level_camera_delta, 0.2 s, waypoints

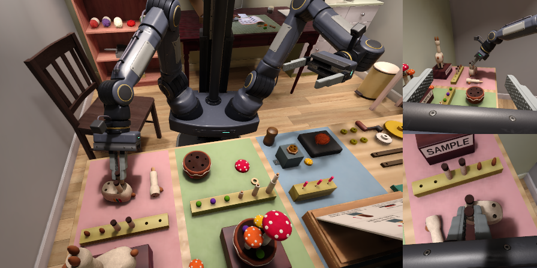R -218 489 303, -1 79 -62, -100 0 2, 11. L 276 277 488, -92 7 -38, -37 13 92, 110. Base. Camera 591, 1 73 69, 100 -2 0

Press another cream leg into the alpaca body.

R500512500500500500489 L500500500500500500500 B500500500
